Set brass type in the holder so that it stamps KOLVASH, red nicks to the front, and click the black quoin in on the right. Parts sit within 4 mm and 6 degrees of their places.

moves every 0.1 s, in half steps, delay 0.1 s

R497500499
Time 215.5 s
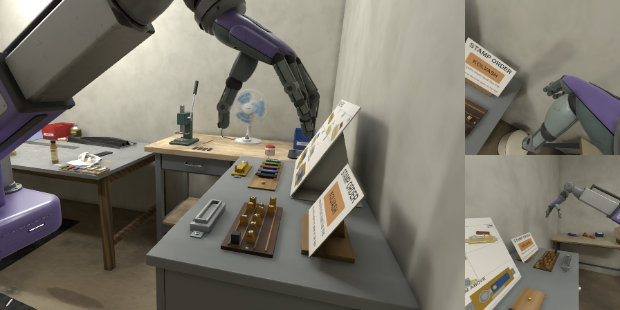C515 R511514347500600500595500468093t515490622i521603619m504605623r487605619l472601598e460476360

B495498500
B484495500
B472491500
B469490500
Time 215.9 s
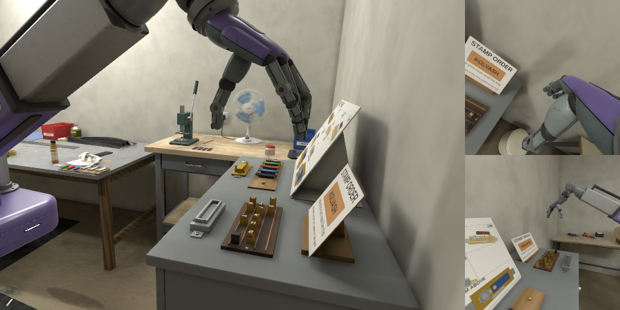C515 R507514347499600500595501468093t515490622i521603619m504605623r487605619l472601598e457476360

B477493500
R504504499
hold
hold
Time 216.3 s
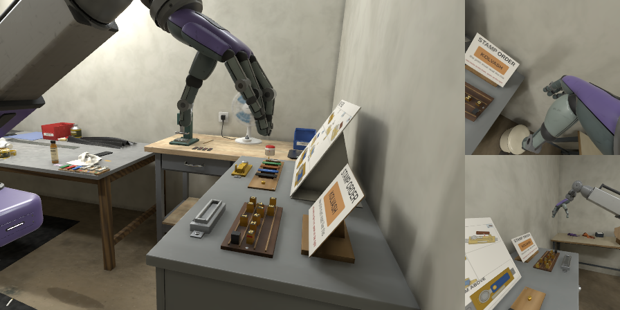C515 R498514347500600500595500468093t515490622i521603619m504605623r487605619l472601598e448476360

hold
hold
hold
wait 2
Ri498500500m500490501r500496501
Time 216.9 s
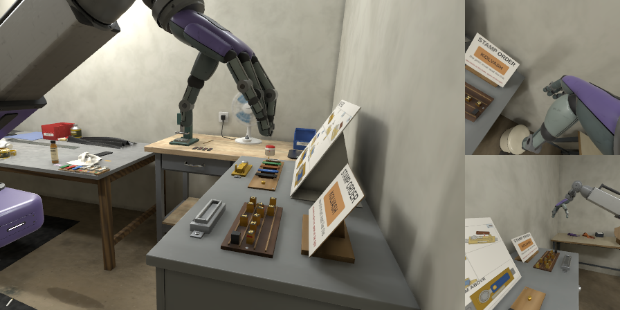C515 R498514347500600500595500468093t515490622i521603619m504605623r487605619l472601598e448476360

Ri497500500m500468497r500473503l501488505
Ri495500500m501444480r501446490l504462505
Rm502448469r503439468l508441489
Rm502468473r504455457l509447470
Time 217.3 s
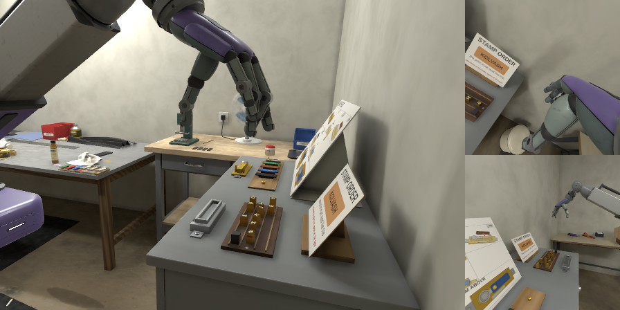C515 R498514347500600500595500468082t515490622i518603619m504571619r487577622l473586604e448476360

Rr502480472l506470471
Rm501495492r501495490l504491484
Rm500496493r500499497l502498495
R497502503t500503500i500498501r500499495l502499495
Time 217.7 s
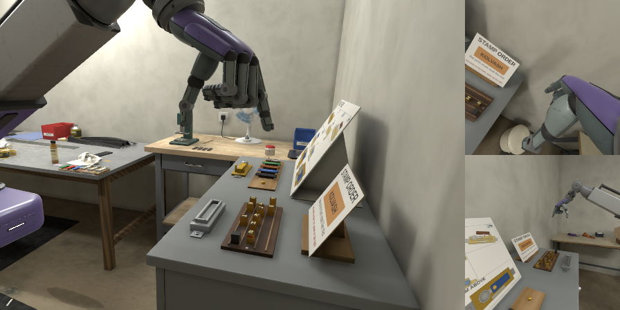C515 R498514347500600500595500468066t515490622i516603619m506539592r491532583l480534576e448476360

R500510513t500506500i499495502r500499495
R503526528500498500500t500509500i499492502
R507546551500496500500t500510500i500490503
R508562567500496500500t500511500i500490502
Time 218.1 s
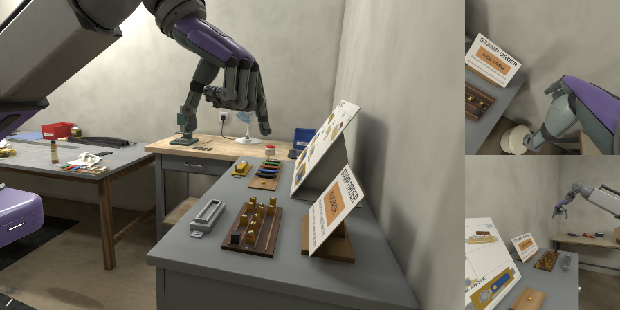C515 R499517350500600500595500469056t515496622i515598620m506536587r491531579l481532571e448478362

R509572575500494500500t500511500i500492502
R509574575t500510500i500492501
R511576576502494499500t500508500i500491501
R510574573t500506500i500490501
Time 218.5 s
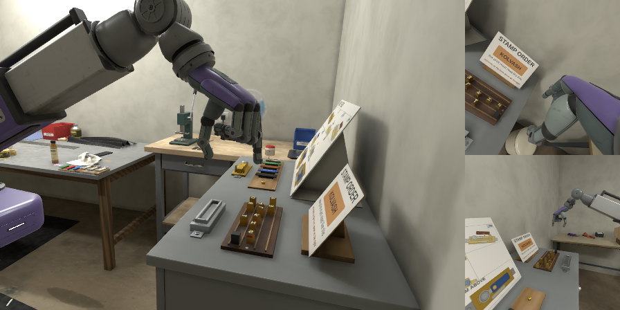C515 R501531365499600500596501472038t515509622i515587623m506536587r491531578l481532571e449491374

R508572561501496497500t500505500i500489500
R504562543499496498500t500505500i500490500
R501546523t500505500
R498526507t500506500i500495500
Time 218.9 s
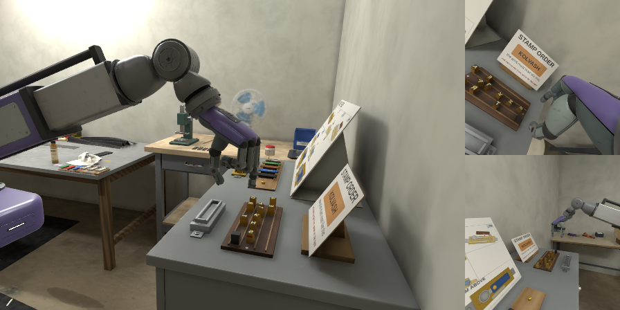C515 R504546378500600500597500475024t515516622i516574623m506536586r491531578l481532571e450504385

R498512501t500507500
Rt500498499i500495499
Rt501508498i501488498m500499498r500499497l501499497
Rt500503500i500501500m500500501r500500499l501500500
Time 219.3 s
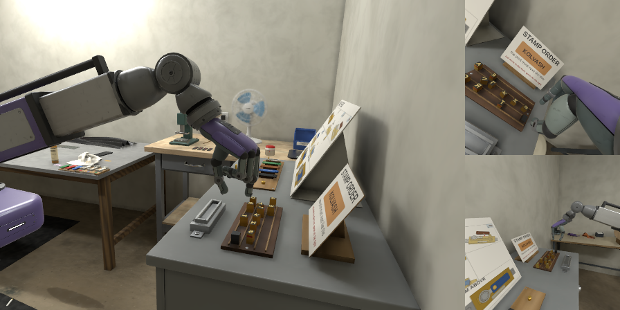C515 R504550379500600500597500475015t515522622i516568623m506536587r491531578l481532571e450507386

Ri499505501m500500501
Rm500501501
hold
hold
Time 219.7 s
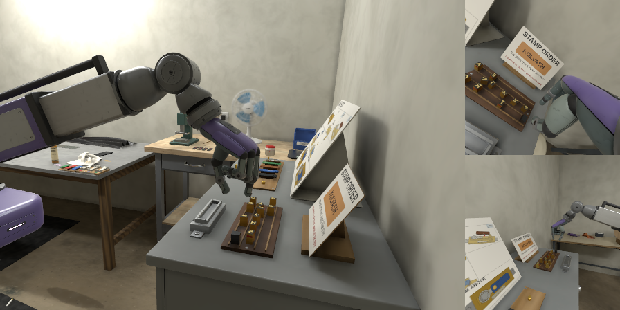C515 R504550379500600500597500476013t515525622i515570623m506536587r491531578l481532571e450507386

hold
hold
R495498498
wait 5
R496500499e518508492
Re517506494
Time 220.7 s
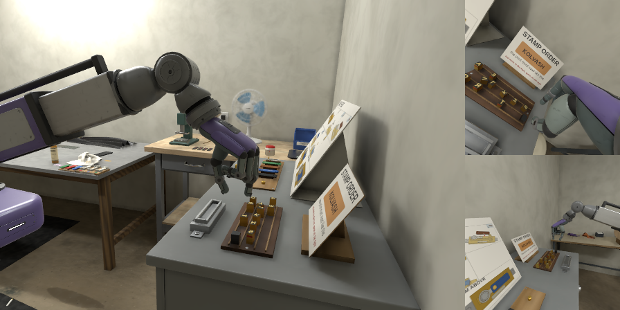C515 R504549379500600500597500476013t515525622i515570623m506536587r491531578l481532571e450507385

R497502499e516504492
Re519506494
Re519504494
Re516502492
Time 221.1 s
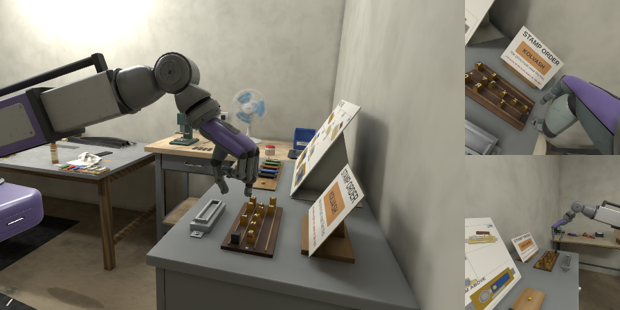C515 R504550379500600500597500476013t515525622i515570623m506536587r491531578l481532571e449506385

Re517502494
Re517502494
Re517500494
Re517500494
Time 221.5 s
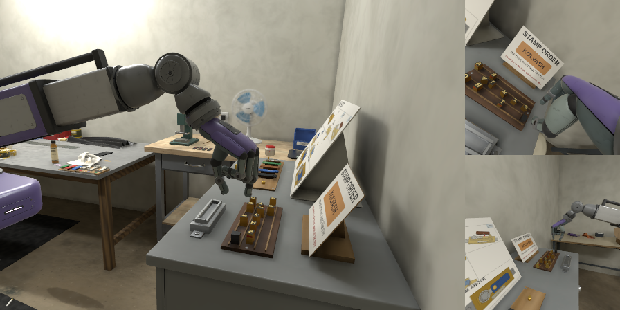C515 R504550379500600500597500476013t515525622i515570623m506536587r491531578l481532571e449505385

Re517500494
Re517502494
Re519502494
Re519500494
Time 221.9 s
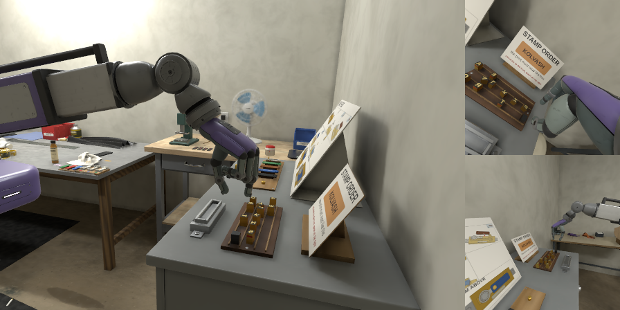C515 R504550379500600500597500476013t515525622i515570623m506536587r491531578l481532571e449504386

Re519498494
Re518502492
R497498499e519502494
Re519502494
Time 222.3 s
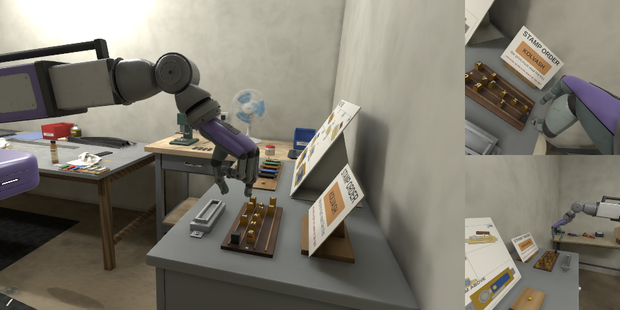C515 R504550379500600500597500476013t515525622i515570623m506536587r491531578l481532571e448502386

Re519502494
hold
Re519506494
hold
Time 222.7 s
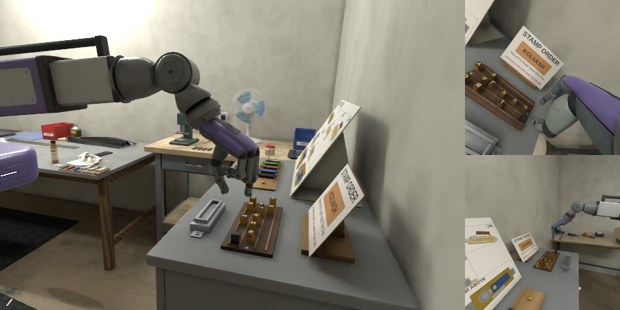C515 R504550379500600500597500476013t515525622i515570623m506536587r491531578l481532571e448501386

hold
hold
hold
R501498510500492500500t500504500i501496500
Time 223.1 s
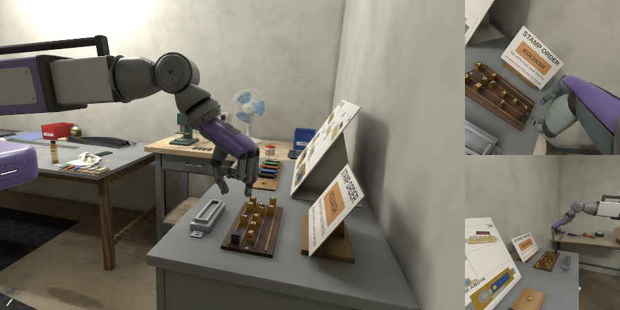C515 R504550379500600500597500476013t515525622i515570623m506536587r491531578l481532571e448501386

R508498523500482500500t500506499i501492499l501500500
R519498544500468500500t500502500i500497500
R527500561502454499500t500502499i500498499
R531502572502446499500t501508498i501493499m500499498r500499498l501500498
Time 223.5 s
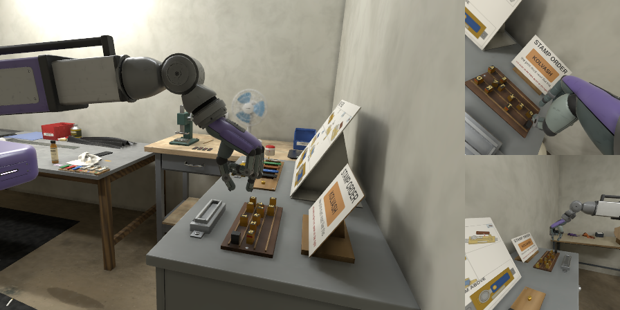C515 R507549386500600499600500492006t515529622i516565623m506536587r491531578l482532570e450501387

R535508577502442499500t500501500i500501500m500499500r500499500l501500500
R535526579502442499500t500506498i500495499m500499498r500500498l501500499
R534546575502444499500t499496501i499504500m500501501r500501501l500501501
R529560566502450499500m500501501
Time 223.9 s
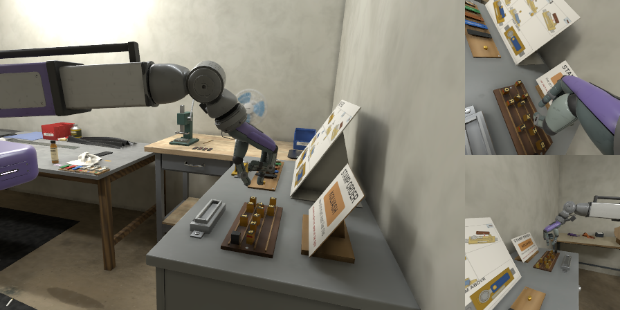C515 R514553402500600500595500532000t516534620i516561622m506536585r491531577l482532569e460503391

R522564552502460499500i499505501r500500501
R510552530502476499500l501500501
R502532512502490499500
R499516503
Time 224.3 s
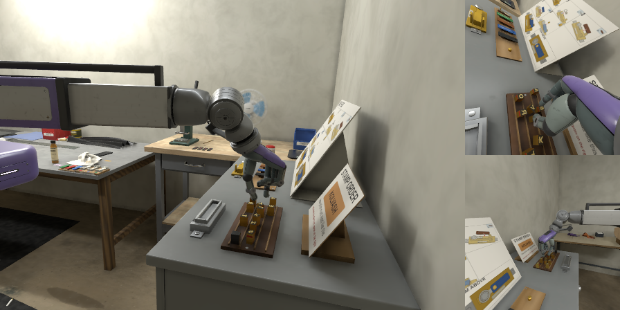C515 R519565411500600500584500554006t515530622i515566623m506537587r491531578l482532570e469513394

hold
R497500499
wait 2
R498500501
R499504504
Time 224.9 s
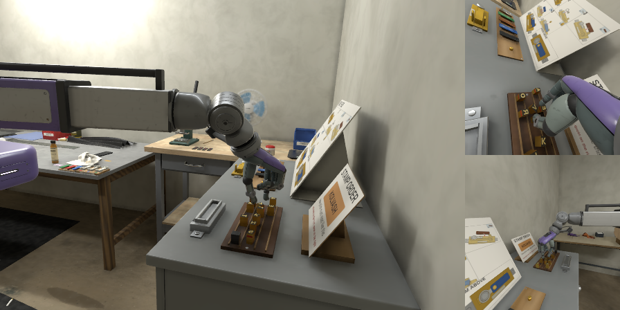C515 R519566411500600500584500554006t515530622i515566623m506537587r491531579l482532571e470515394

R500506506
R499508504
R498510501
R497512499
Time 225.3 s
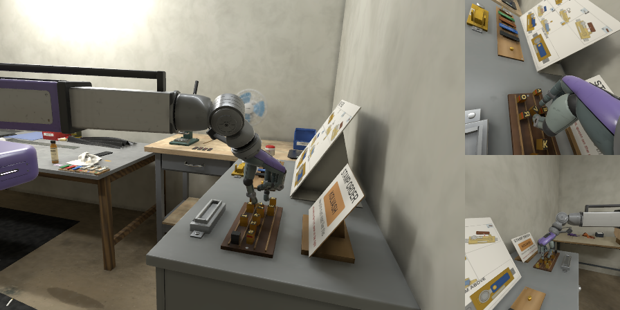C515 R519567412500600500584500554006t515530622i515566623m506537587r491531579l482532571e470516395

R497512499
R497508499
R497504499
R497502499t500503500i500497499
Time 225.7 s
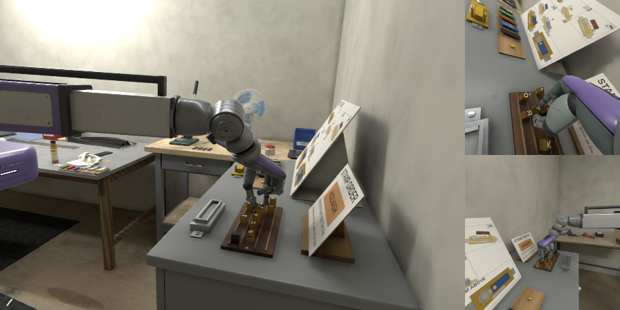C515 R519570412500600500584500554006t515530622i515566623m506537587r491531579l482532571e470518395

R497502499t500505500i501495499
Ri500498500
Rt500504500i500497500
R497500499t500501500i500503501
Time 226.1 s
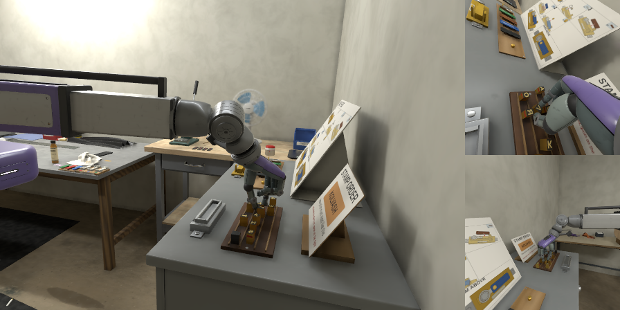C515 R519571412500600500584500554001t515534622i516562622m506537587r491531579l482532571e470518395

Rt500507498i500498499m500499499r500499498l501500499
Rt501512496i501492498m500498496r500499496l501499496
Rt501513496i501489498r500499496l502499496
Rm500498496r500499496l502499496
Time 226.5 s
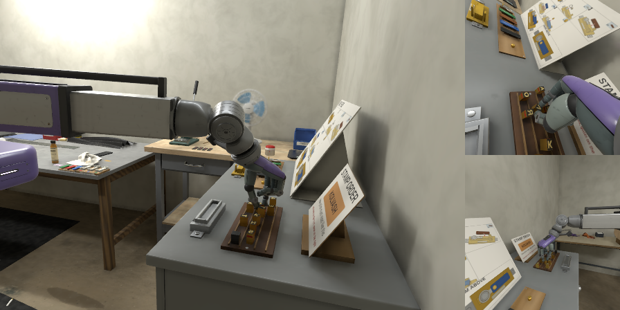C515 R519571412500600500584500554000t515538621i516562622m506536585r491531577l482532569e470519395

Rm501498496r500499496l502500496
Rt502511496i502489497m501498496r500499496l501499496
Rm500499496r500499496l501499496
Rm500499496r500499496l500499496
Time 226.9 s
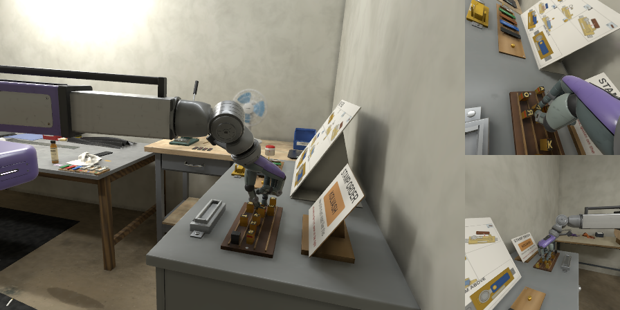C515 R519571412500600500584500554000t515538621i516561622m507534581r492530573l484531563e470518395

R497498499t501512496m500499496r500499496
R497484499m500499496r500499496l500500498
R497468499m500499496r500499496l501501498
R496456499m500499496r500500496
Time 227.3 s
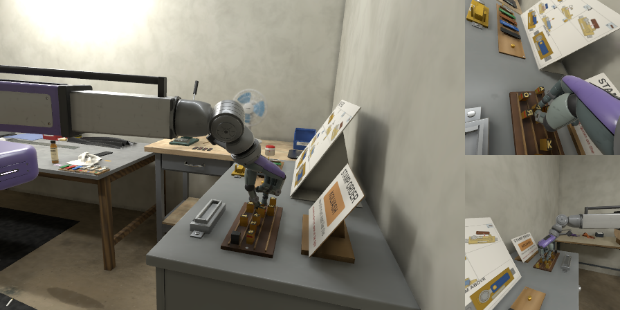C515 R519570412500600500584500554000t515539621i516561622m507533577r492528569l483530559e470518395

R495454498500504500500t502511496m500499496l500501499
R486468496500522500500
R477486495500544500500m500500497r500500497
R464498493500570500500
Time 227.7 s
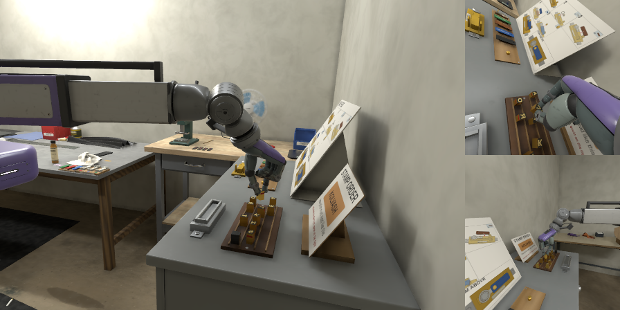C515 R518561412500600500587500549000t515539621i516561622m507532572r492528566l483531557e468511396

R455500492500588500500
R451500493499598498500
R453500493497600499500
R453500493498600501500
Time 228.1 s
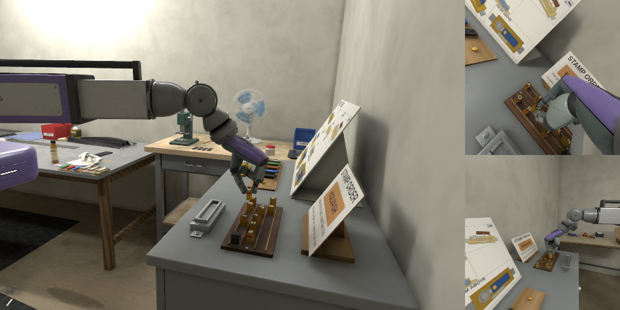C515 R510561410500600501600500493000t515539621i516561622m507532571r492528565l483531557e455511407

R453498491498600501500
R453498491498600501500
R453500491498600501500
R453500491499602503500
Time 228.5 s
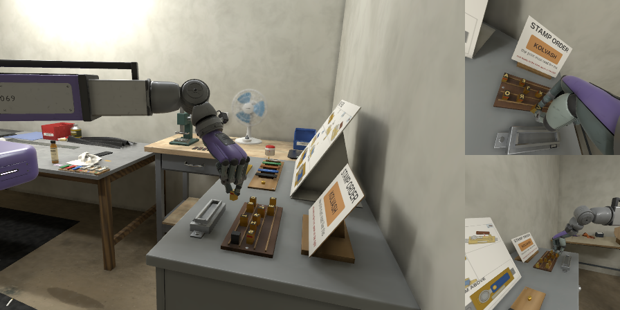C515 R501561409501600501571500429000t515539621i516561622m507532570r492528564l483531557e451511421

R453500491499600503500
R458500493499590503500
R462500494499580503500
R475506494499554504500
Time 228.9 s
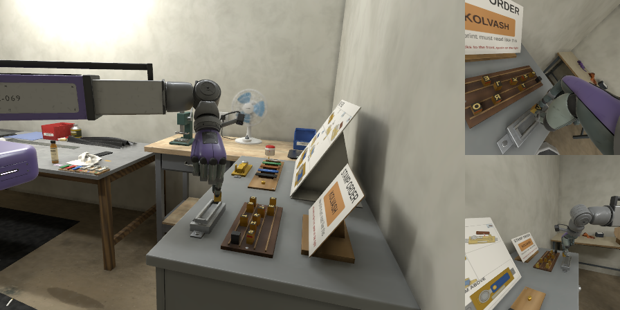C515 R492561407502600501509501400000t515539621i516561622m507532570r492528564l483531557e458511429

R486514496499528504500t503512496i501490498r500501498
R493518498499510503500
R496516499
R497510499
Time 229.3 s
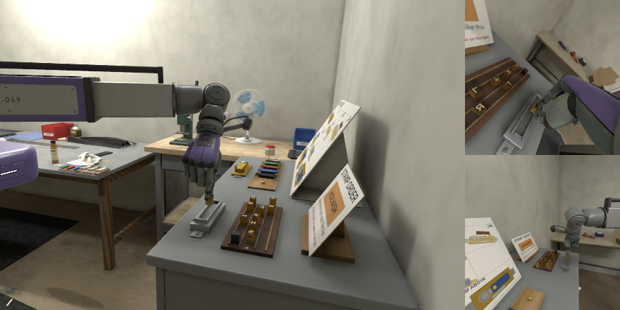C515 R488563406500600500483500402000t515539622i516562622m507532570r492529564l483531556e462513429

R497504499
hold
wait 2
R497500499500502500500
R497502499502504499500
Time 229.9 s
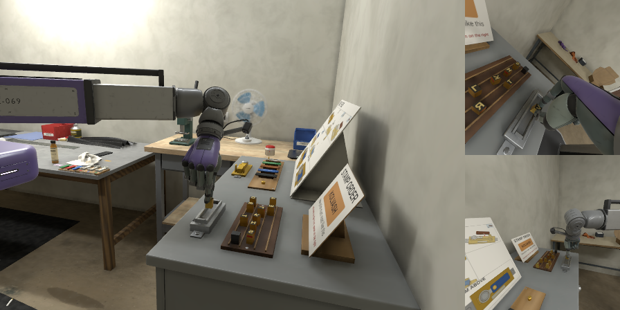C515 R488565406500600500483500402000t515539622i516561622m507532570r492529564l483531556e462514429

R497504499502506499500
R497508499
R497510499
R497512499
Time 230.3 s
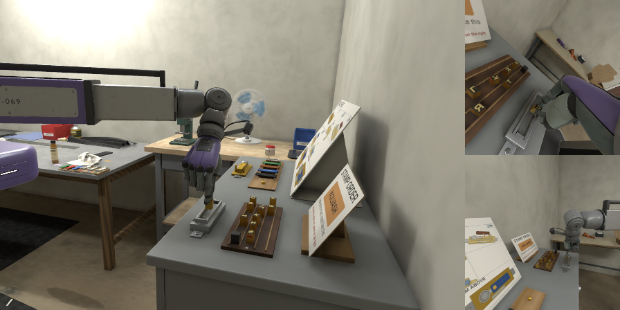C515 R488566406500600500479500402000t515539622i516561622m507532570r492529564l483531556e463515429

R497510499
hold
hold
hold
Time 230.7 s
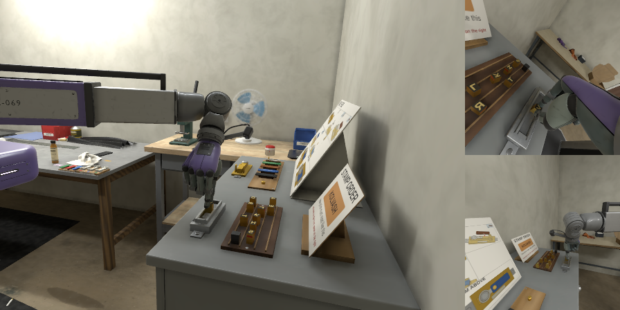C515 R488568406500600500480500402000t516539622i516561622m507532570r492529564l483531556e463516429

R497502499t501507498i500494499r500500499
Rt500501500i500499500r500500499l501500500
Rt500499500i500501500r499500500l499500500
Rr499500500l499500500
Rt500499499i500501500r500501500l500500501
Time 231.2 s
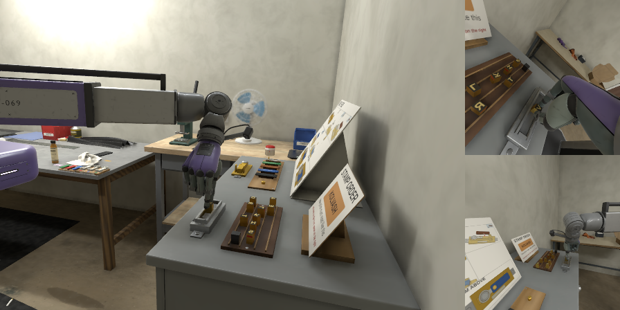C515 R488568406500600500480500402000t515537622i516562622m507532570r492529564l482531556e463516429

Ri500501500r501500500l501500500
Rt500496500i499505501
R498498501t500490500i499508501m500502505r500500503l500500502
R497488499t500489500i499509500m500501507r499499506l500500505
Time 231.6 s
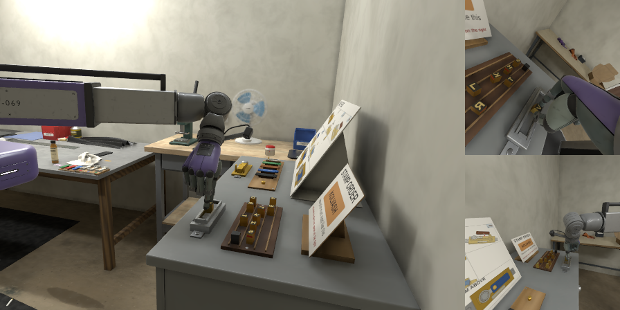C515 R488568406500600500480500402000t515535622i515565623m507532571r493529564l483531556e463516429

R499476498i500505500m500502512r499501510l500500508
R504476492t500496500i500501500m500502509r499502509l500500510
R514482487t500503500i500494499m499503509r499503508l500502510
R537492473500502500500t500506499i500493499m499502504r500502504l500501506
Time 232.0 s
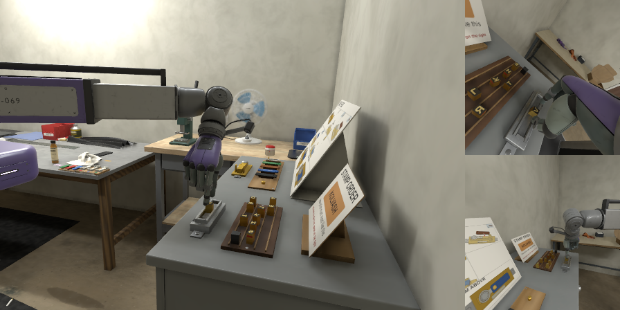C515 R489564406500600500479500402013t515525622i515571623m507535583r492530575l482531566e464513429

R559496457500504500500t500501500i500499500m500501503r500501502l500501503
R574500445500506500500t500501500i500499500
R577500442499506498500
R569504449499504498500t500502500i500499500r500500499
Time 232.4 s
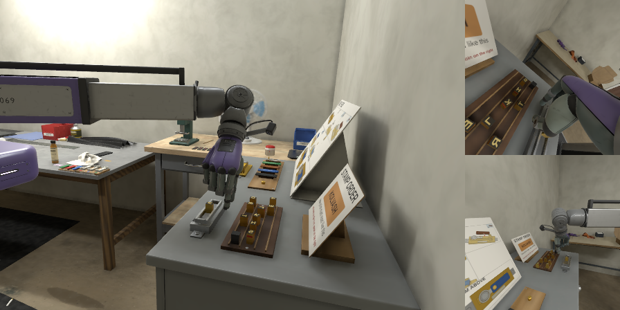C515 R502564397500600501476501403008t515529622i515567623m506536587r492532579l482532570e476512422

R552510461499502498500t501507498i501495499m500499497r500499496l500500498
R530514475499502498500t500500501i500501500m499500500r500500499l500500501
R511514488t499500500i500501500
Rt500503499i500498500m500500499r500499499l501500500
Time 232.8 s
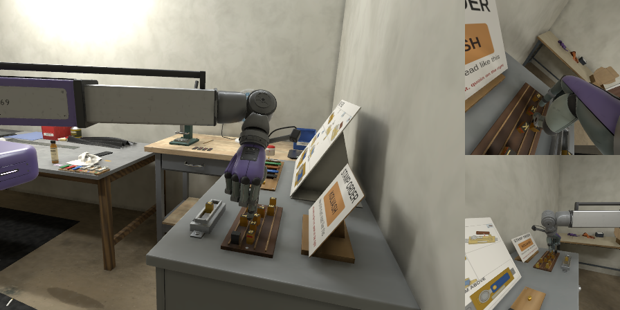C515 R512566390500600501474500403004t515532621i516565622m506536586r492531577l482532569e488514415

Rt500498500i500504500m500500501r500499500l500501501
Ri500501501
Rt500500501i500501500m500500501
Rt501507498i501494499m500499497r500500497l501500498
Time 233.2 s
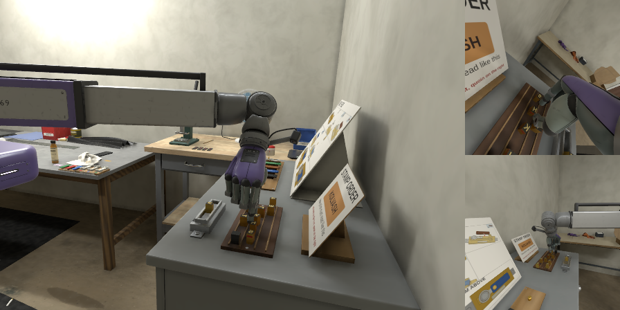C515 R512567389500600500474500403006t515530621i516567623m506536587r492531578l482532570e488515415

Rt500499500i500501500m500501500r500501500l500500501
R497500499t499498500l500500501
Rt500501500i500499500m501500500r500500499l501500500
Rt501508498i501492499m501498496r500499496l501499496
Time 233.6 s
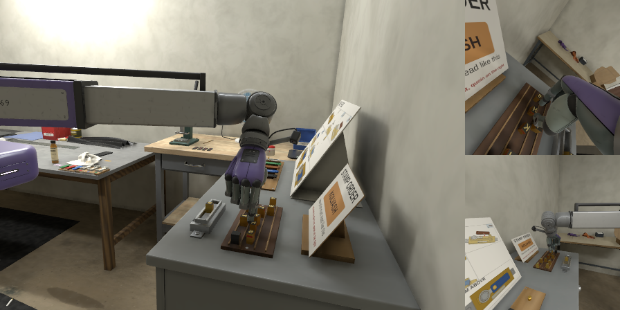C515 R512567389500600500474500403005t515531621i516566623m506537586r492532578l482532570e488515415

R499502498t501510497i501491498l502499496
R500504494t499495502i499505501m500501502r500500501l500501502
R501506491t499493502i499505501l500501504
R500508494t499491502i499506501l500501502
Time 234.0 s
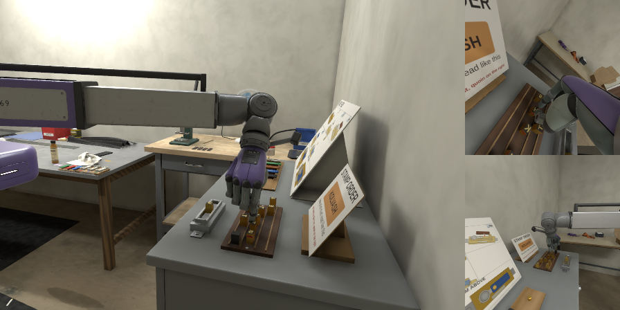C515 R513567389500600500474500403000t515536621i516563622m507536585r492531576l482532568e488515415

R499510498l500500502
R497510499
R497512499
R497510499500500500500
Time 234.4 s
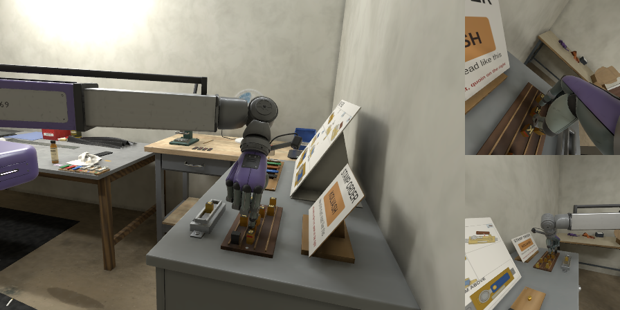C515 R513569388500600500474500403006t515530622i515566623m507537587r492531578l482532570e489517414

hold
R497502499t500503500i500497499
R497502499t500505500i500495499
Ri500498500
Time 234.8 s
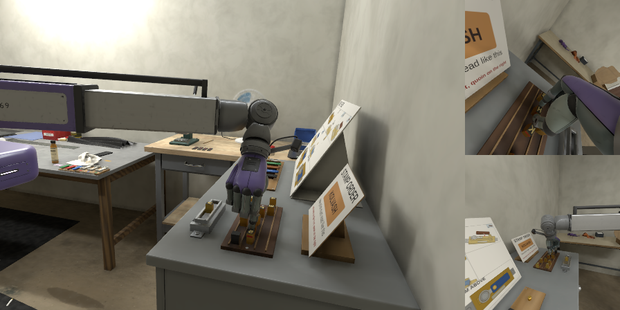C515 R513571388500600500474500403004t515531622i516564622m507537587r492531578l482532571e489518414

Rt500503500i500502500
Rt500501500i499505501
R497500499t500504499i500499500m500499498r500500499l501500499
Rt501511496i501491498m500498496r500499496l501499497
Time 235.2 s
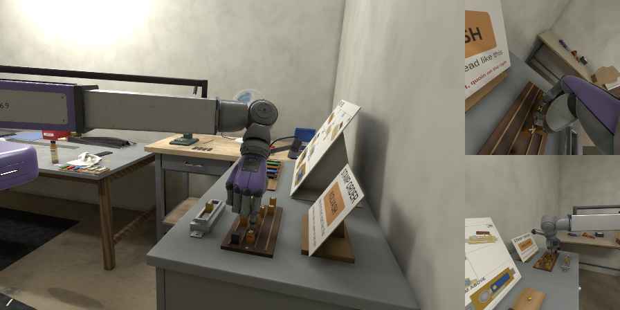C515 R513571388500600500474500403002t515534622i515566623m507537587r492531578l482532571e489519414

Rt502513496i502488498m500498496l502499496
Rm500498496r500499496l502499496
Rt501510497m500498496r500499496l502500496
Ri501489497m500498496r500499496l501499496
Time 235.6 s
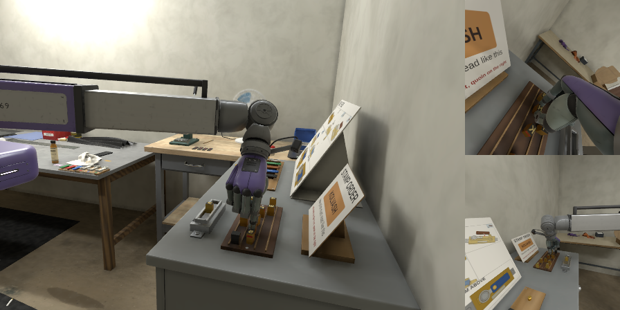C515 R513571388500600500474500403000t515537621i516563622m507534582r492530574l483531566e489519414

Rt501511496i501490498m500499496r500499496l501499496
Ri501491498m500499496r500499496l501499496
R497498499i501490498m500499496r500499496l501500497
R497484499m500499496r500499496
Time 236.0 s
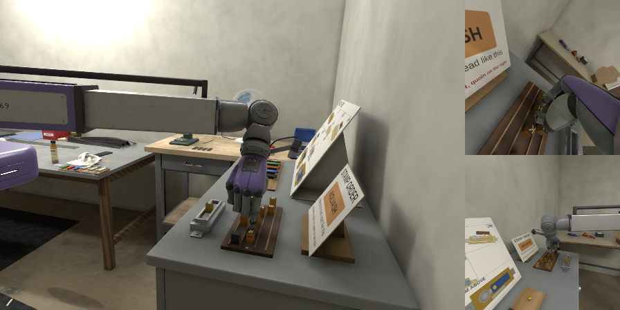C515 R513571388500600500474500403000t515537621i516563622m507532577r492529570l484529561e489519414

R497468499m500499496r500499496l500501499
R496456501500498500500
R494456502500494500500m500500497r499500497l500501499
R487470513500478500500
